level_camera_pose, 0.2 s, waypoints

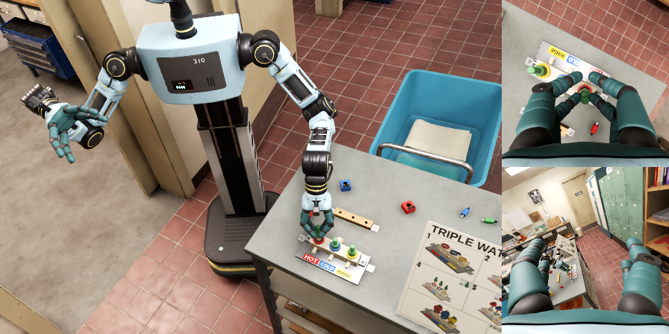R -529 671 753, 73 7 -68, -65 35 -67, 112, tips 19 -66 131, 19 66 131, -19 66 131, -19 -66 131. L 39 1076 675, -4 91 -41, -99 0 11, 7, tips 19 12 131, 19 -11 131, -19 -13 131, -19 13 131. Base. Camera 2080, -11 75 66, 99 15 0
R368668438573507432435535433112t500500500i500500500m500500500r500500500 L510769419496591459401500511007t500500500i500500500m500500500r500500500 B500500500

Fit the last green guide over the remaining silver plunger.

L510772419496591459401500511008m500506498r500493498
